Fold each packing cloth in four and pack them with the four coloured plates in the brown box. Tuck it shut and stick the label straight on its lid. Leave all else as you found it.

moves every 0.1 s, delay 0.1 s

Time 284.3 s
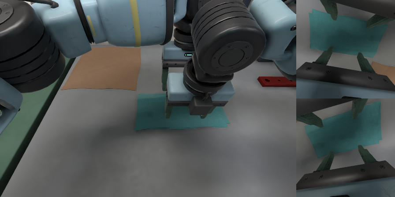C550 R522575301500599514600500500077e597507283 L522577323500599486400500501077e453527295 E500550

hold
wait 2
R500506503 L500506501
R500513506 L501513502
R500516506 L501517503
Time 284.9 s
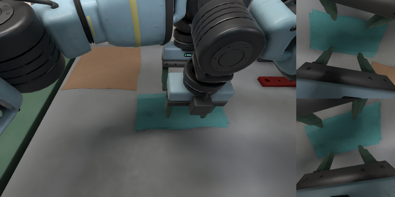C550 R522576302500599514600500500077e597508283 L522578323500599486400500501077e453527295 E500550

R500516504 L500516502
R500515501 L499515500
R500514500 L500514500
R500509499 L500509500
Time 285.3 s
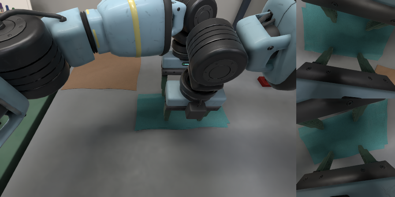C550 R522583303500599514600500500077e597511285 L522584323500599486400500501077e453531295 E500550

R500504500 L500503500
R500503500
hold
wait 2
R500503500500500501490 L500501500500500500490
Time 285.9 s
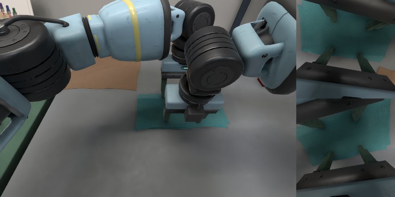C550 R522585303501599514600499500077e597512286 L522587323500599486400500501077e453532295 E500550

R500503500500500501490 L500501500500500500490
hold
R500503500499500500503 L500501500500500500503
R500503500499500500492 L500501500500500500492
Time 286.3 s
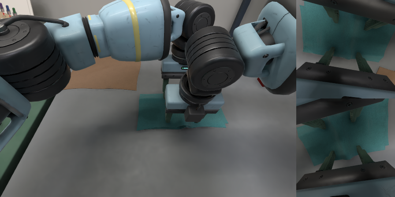C550 R522585304500599515600500499070e597512286 L522587323500599486400500501070e453532296 E500550

R500503500500500500490 L500501501499500500490
hold
L500501500500500500500
hold
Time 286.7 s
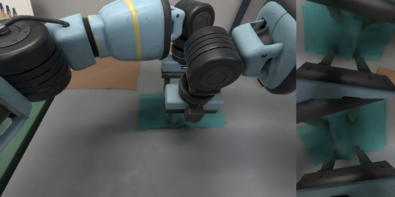C550 R522585304501599515600499499060e596512286 L522587323500599486400500501060e454533295 E500550

R500503500499500501490 L500502500500500500490
R500503500499500501490 L500501500500500500490
R500503500500500500496 L500501500500500500494
R500503500500500500503 L500501500500500500504
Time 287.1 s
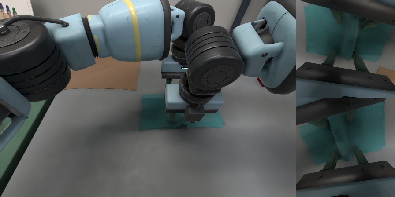C550 R522585304501599514600500499051e596512286 L522587323500599486400500501051e453533296 E500550

hold
hold
R501503500500500500490 L500501501499500500490
R500503500500500500490e501497499 L500501501499500500490
L500501500500500500500
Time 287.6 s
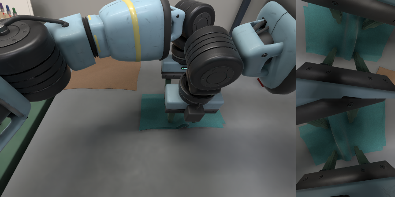C550 R522585304501599514600500499051e597512286 L522587323500599486400500501049e453533295 E500550

hold
hold
hold
R500503500500500501491 L500501500500500500490
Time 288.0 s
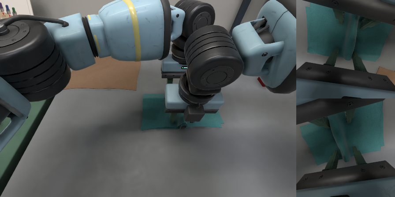C550 R522584303501599514600499499044e596511286 L522586323500599486400500500044e453532295 E500550

L500501500500500500490
R501503500500500500503
L500501501500500500504
R500503500499500500492 L500501500500500500494
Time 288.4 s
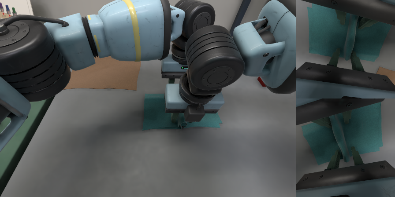C550 R522584303500599515600500499038e596511286 L522586323500599486400500501034e453532295 E500550

R500503500499500500490 L500501500500500500490
R500503500500500500490 L500501500499500500490
L500501500499500500490
L500501500500500500490
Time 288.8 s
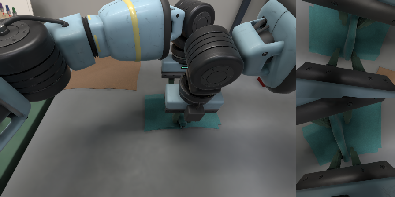C550 R522584304500599514600500499028e596511286 L522586323500599486400500500029e453533295 E500550

R501503500500500500503
R501503500500500500492 L500502501500500500490
R500503500500500500490 L500502501500500500493
R500503500499500500490 L500502501500500500504
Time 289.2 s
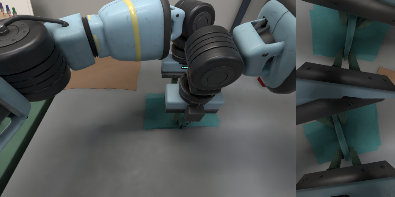C550 R522584304501599515600500499022e596511286 L523586323501599486400501501019e453533296 E500550

hold
R500503500500499500503
R500503500500499500493 L499502500500500501490
R500503500500500501500 L499502500500500501490
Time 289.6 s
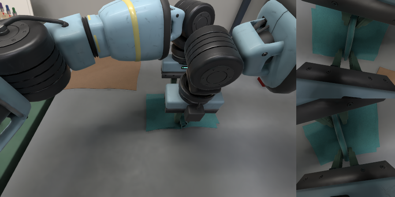C550 R522584304501599514600499500019e596511286 L522586323501599486400501501020e453533296 E500550

L500502500500500500493
hold
L499503501499500500507
Le502497500
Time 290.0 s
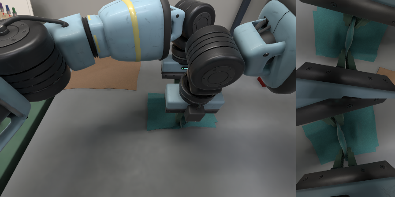C550 R522584304500599514600500499013e597512286 L523586323501599486400501501005e453533296 E500550

hold
hold
hold
R500503500500500500494 L500501500500500500493
R500503500500500500494 L500501500500500500493
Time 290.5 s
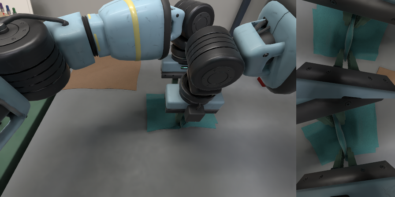C550 R522585304500599514600500499013e597512286 L522586323500599486400500501014e453532295 E500550

R500503500500500500495 L500501501500500500495
hold
hold
hold
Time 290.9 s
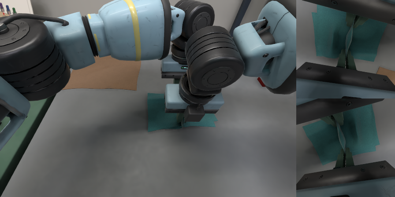C550 R522585304500599515600500499004e597512286 L522586323500599486400500501004e453532295 E500550

L500501501500500500490
R501503499499500500490
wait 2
R501496500 L500495501
R501490500 L500488501
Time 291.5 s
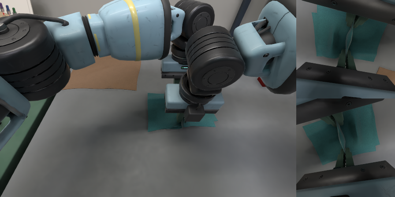C550 R522585304499599515600501499004e597512286 L522586323500599485400500501004e453532295 E500550

R500485500 L500484500501500500500
R500484499 L500484500
R500484500 L500484500
R500486500 L500485500
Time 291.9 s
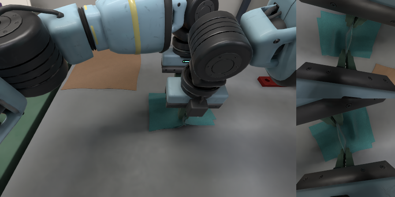C550 R522578303500599514600500499004e598509284 L522580323500599486400500501004e454528295 E500550

R500491500 L500491501
L500497500
hold
hold
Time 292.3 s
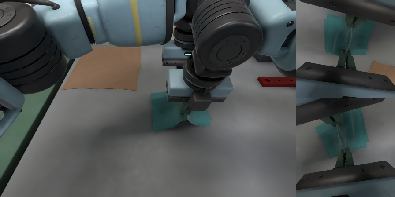C550 R522575303500599514600500499004e598508283 L522577323500599486400500501004e454527295 E500550

hold
R500496500 L500495500
R499489500500499499500 L500489500500499500500
R499480499 L499480500
R498474499500499500500 L498474499500498500500e501484497
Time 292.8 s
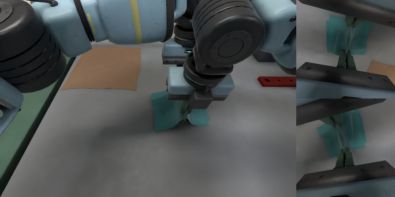C550 R522573303500599514600500500004e597507283 L522574323500599486400500500004e454526294 E500550

R498472499500498500500e502497498 L497472499e500482495
R498474499500497500500 L496474499500497500500
R498479500500492500500 L494478499500492500500
R498481501500487500500 L492481498500487500500
